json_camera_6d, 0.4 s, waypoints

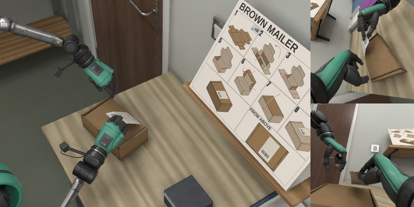R -134 51 1474, 24 -43 87, 49 -72 -49, 0, tips 14 38 124, 17 49 125, 6 44 67, -10 41 60, -22 40 54. L -180 -40 1559, 14 51 85, -78 -47 41, 25, tips 15 -19 125, 15 -75 125, 6 -44 75, -10 -40 66, -21 -39 60. Base. Camera 2083, -1 -67 -74
{"right": {"position": [-0.134, 0.051, 1.474], "rotation": [-0.835, -0.549, -0.037, 0.493, -0.716, -0.494], "gripper": 0.000, "thumb": [0.014, 0.038, 0.124], "index": [0.017, 0.049, 0.125], "middle": [0.006, 0.044, 0.067], "ring": [-0.010, 0.041, 0.060], "little": [-0.022, 0.040, 0.054]}, "left": {"position": [-0.180, -0.040, 1.559], "rotation": [-0.605, 0.723, -0.332, -0.783, -0.465, 0.413], "gripper": 0.025, "thumb": [0.015, -0.019, 0.125], "index": [0.015, -0.075, 0.125], "middle": [0.006, -0.044, 0.075], "ring": [-0.010, -0.040, 0.066], "little": [-0.021, -0.039, 0.060]}, "base": [0.000, 0.000, 0.000]}

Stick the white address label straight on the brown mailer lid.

{"right": {"position": [-0.148, 0.044, 1.489], "rotation": [-0.835, -0.549, -0.034, 0.494, -0.721, -0.486], "gripper": 0.000, "thumb": [0.016, 0.043, 0.124], "index": [0.018, 0.046, 0.124], "middle": [0.006, 0.044, 0.067], "ring": [-0.011, 0.041, 0.059], "little": [-0.021, 0.041, 0.054]}, "left": {"position": [-0.180, -0.039, 1.558], "rotation": [-0.605, 0.724, -0.332, -0.783, -0.465, 0.413], "gripper": 0.025, "thumb": [0.015, -0.019, 0.124], "index": [0.016, -0.074, 0.125], "middle": [0.006, -0.044, 0.074], "ring": [-0.010, -0.040, 0.066], "little": [-0.021, -0.039, 0.060]}, "base": [0.000, 0.001, 0.000]}
